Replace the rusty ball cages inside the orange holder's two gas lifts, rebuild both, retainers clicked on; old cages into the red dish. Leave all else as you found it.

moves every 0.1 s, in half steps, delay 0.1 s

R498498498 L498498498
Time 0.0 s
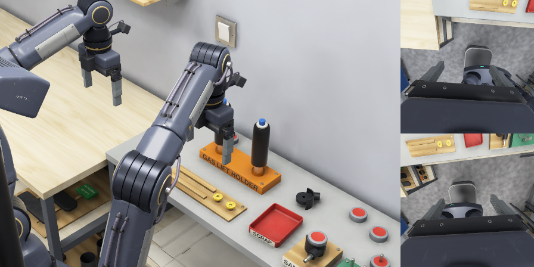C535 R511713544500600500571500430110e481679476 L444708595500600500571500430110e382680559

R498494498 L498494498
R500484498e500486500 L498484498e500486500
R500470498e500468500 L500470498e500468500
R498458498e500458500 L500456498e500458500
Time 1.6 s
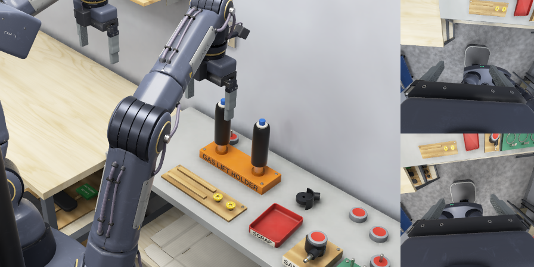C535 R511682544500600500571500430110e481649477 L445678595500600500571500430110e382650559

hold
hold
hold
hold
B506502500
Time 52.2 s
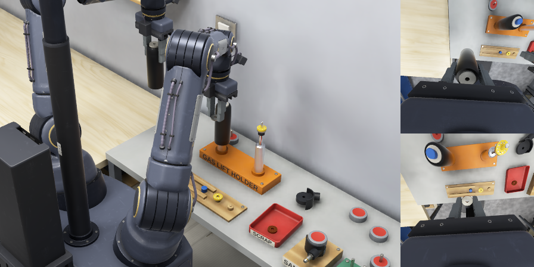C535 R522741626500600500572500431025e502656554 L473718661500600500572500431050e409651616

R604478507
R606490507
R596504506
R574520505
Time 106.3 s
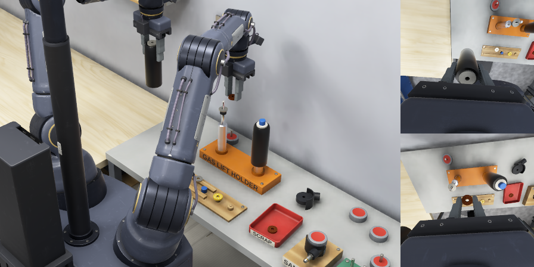C535 R531738641500600500572500431025e506666569 L471717663500600500572500431050e409651615

R553498397
R551500399
R553500399e513472433
R553498399e512476435
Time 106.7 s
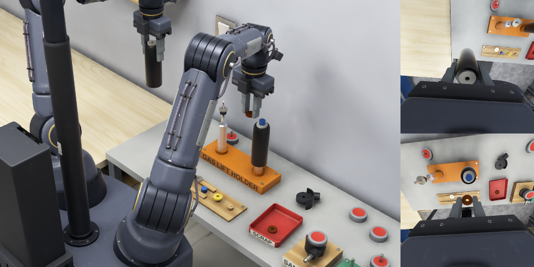C535 R544739616500600500572500431025e512656549 L471717663500600500572500431050e409651615

R553502399e514480435
R553510399e516486439
R548526405e515492451
R546542413
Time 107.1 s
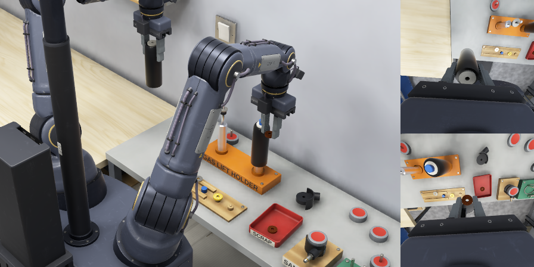C535 R556741595500600500572500431025e515652535 L471717663500600500572500431050e409651615

R541562423
R532582438
R521596455
R512602473
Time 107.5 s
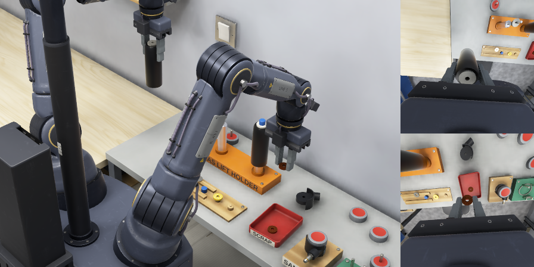C535 R563759581500600500572500431025e520654534 L471717663500600500572500431050e409651615

R507606486
R502608494
R498590498
R498562500
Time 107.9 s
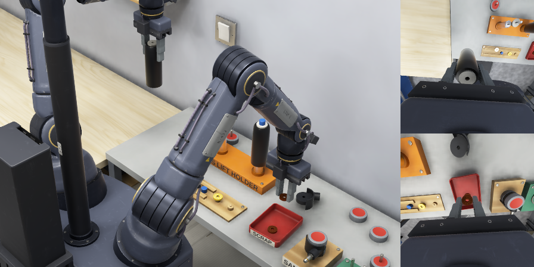C535 R564779580500600499572500431025e527660543 L471717663500600500572500431050e409651615

R498536500
R498514500
hold
hold
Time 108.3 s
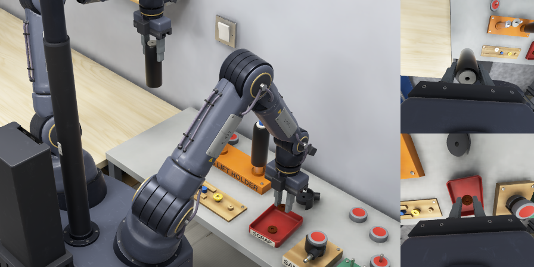C535 R564787580500600500572500431025e531664548 L471717663500600500572500431050e409651615

hold
hold
hold
R498498500
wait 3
R498516498
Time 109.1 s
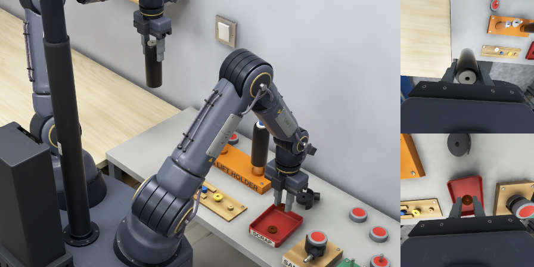C535 R564786580500600500572500431025e531664548 L471717663500600500572500431050e409651615

R496536498
R496554498
R496562498
R498548498
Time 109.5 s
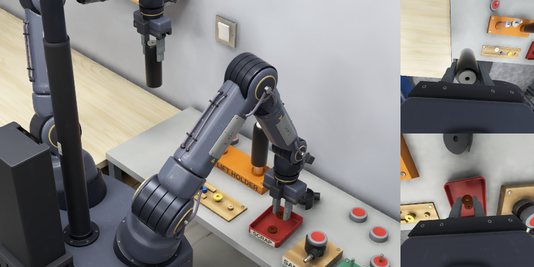C535 R563798580500600500572500431025e535671553 L471717663500600500572500431050e409651615

R498528498
R498512498
hold
hold
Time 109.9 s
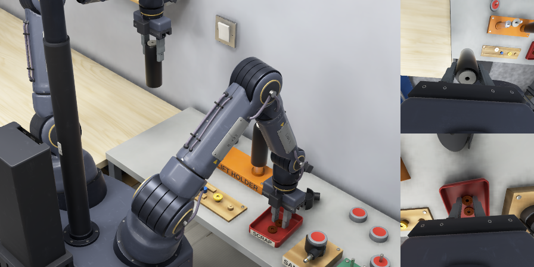C535 R563801580500600500572500431025e537673555 L471717663500600500572500431050e409651615

R500500500500498500513
hold
hold
R498500498
R498496498
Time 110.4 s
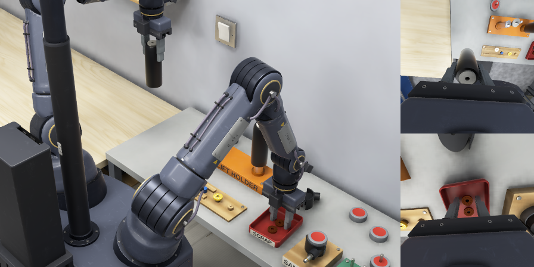C535 R563801580500600500573500431038e537673555 L471717663500600500572500431050e409651615

R500482498
R498464500
R492440501
R482426507
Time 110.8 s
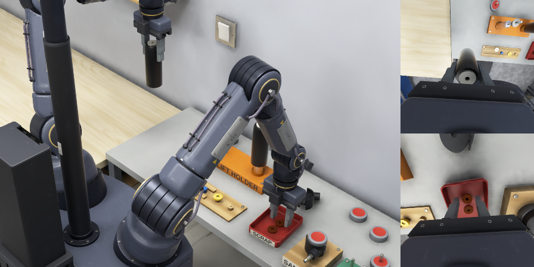C535 R563796580500600500573500431038e533668551 L471717663500600500572500431050e409651615

R459440519
R434466532
R417488541500500500500
R411500546
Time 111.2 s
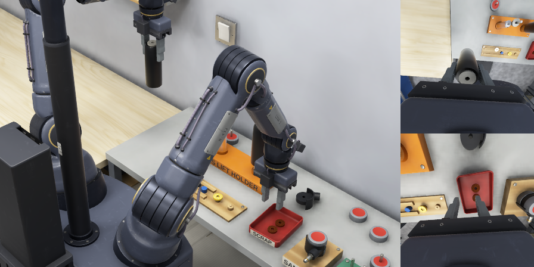C535 R555786584500600500573500431038e526663550 L471717663500600500572500431050e409651615

R411506544
R407506546e445500542
R411504544e443502540
R417504541
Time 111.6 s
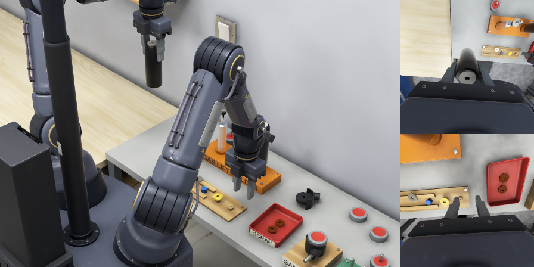C535 R535787595500600500573500431038e515661558 L471717663500600500572500431050e409651615

R438504530
R461502519
R479500509
hold
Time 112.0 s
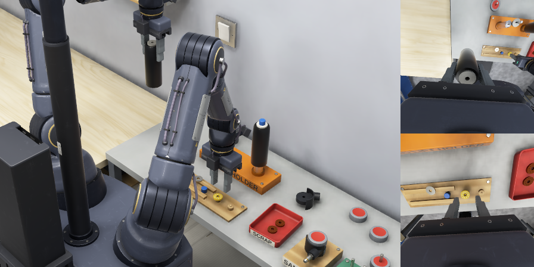C535 R520788602500600500573500431038e505662564 L471717663500600500572500431050e409651615

hold
hold
hold
hold
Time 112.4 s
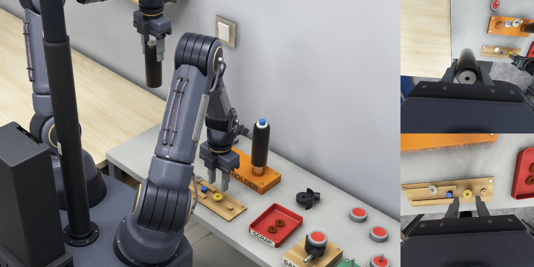C535 R520788602500600500573500431038e505662564 L471717663500600500572500431050e409651615

R500512498
R500526498
R500536498
R500540498
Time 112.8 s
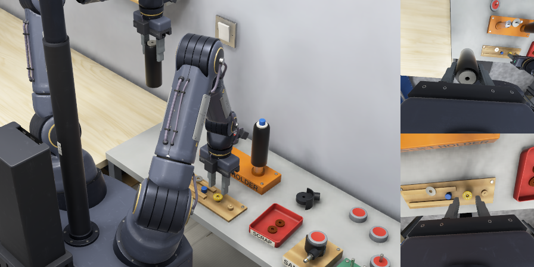C535 R520791602500600500573500431038e506664566 L471717663500600500572500431050e409651615

R500534498
R500520498
R500508498
hold
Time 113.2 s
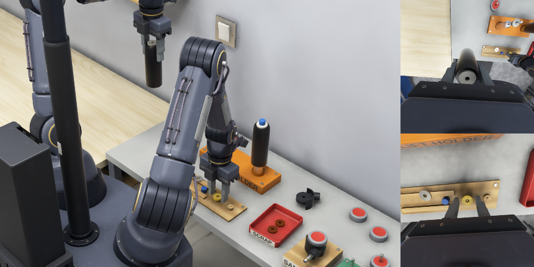C535 R520798602500600500573500431038e507668571 L471717663500600500572500431050e409651615

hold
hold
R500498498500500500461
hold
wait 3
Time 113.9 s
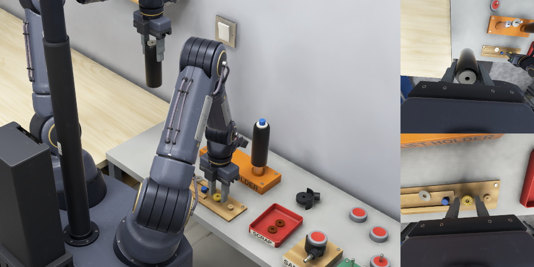C535 R520798602500600500573500431029e508668571 L471717663500600500572500431050e409651615

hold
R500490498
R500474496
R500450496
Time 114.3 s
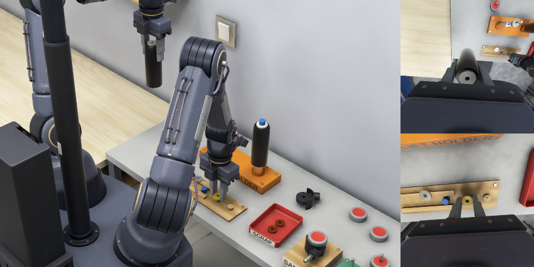C535 R520795602500600500573500431026e507667569 L471717663500600500572500431050e409651615

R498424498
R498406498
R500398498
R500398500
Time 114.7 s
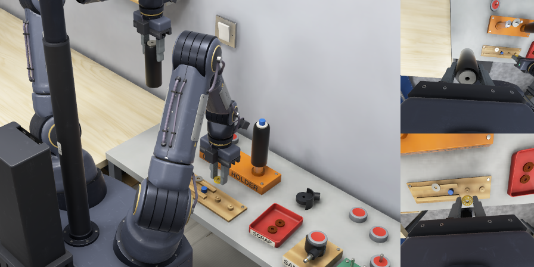C535 R520779602500600500573500431027e504659559 L471717663500600500572500431050e409651615

R500396504
R501400512
R502402524
R503410542
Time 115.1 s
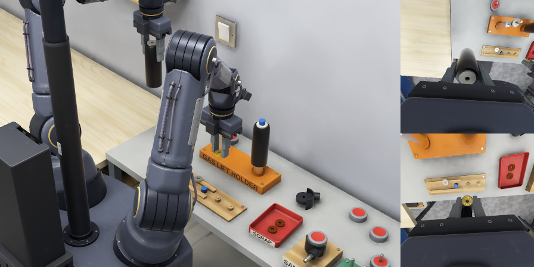C535 R521754606500600500573500431026e501651543 L471717663500600500572500431050e409651615

R504424560
R503440576
R504458588
R506474597
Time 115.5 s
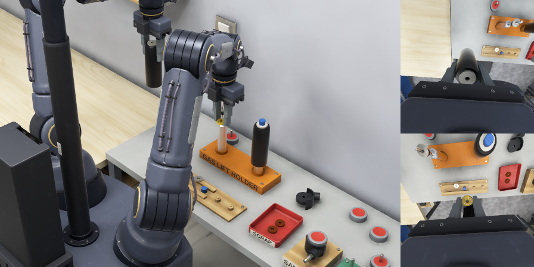C535 R521741619500600500573500431026e500652548 L471717663500600500572500431050e409651615

R505486603
R505494603
R505498599
R506506585
